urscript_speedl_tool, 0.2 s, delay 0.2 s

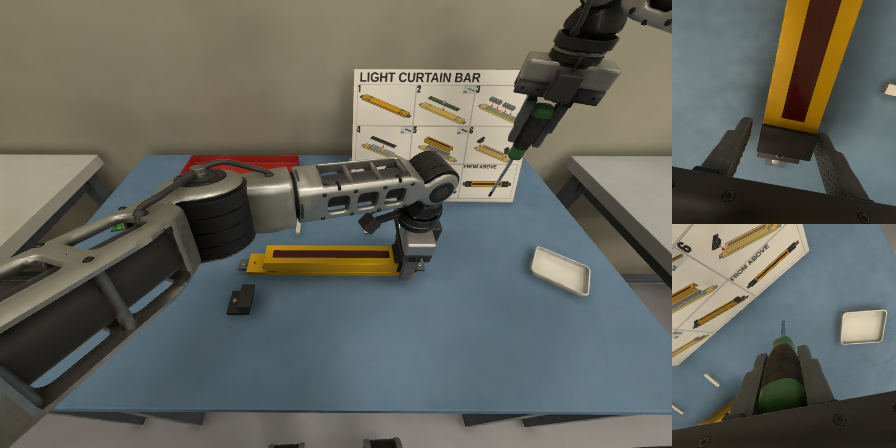R 341 243 422, 0 100 0, 89 0 -45, 29. L 135 442 294, 0 100 1, 1 -1 100, 64. Base. Head -2 49. Camera 470, 0 75 66, 100 0 0

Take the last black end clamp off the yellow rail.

speedl(in_tool([0.000, 0.000, 0.000, 0.00, 0.00, 0.00]), a=5) # right
rq_move(210) # right
speedl(in_tool([0.000, 0.001, 0.000, 0.04, 0.00, 0.00]), a=5) # left
rq_move(200) # left
set_base([0.000, 0.000, 0.00])
set_head([0.00, 0.00])
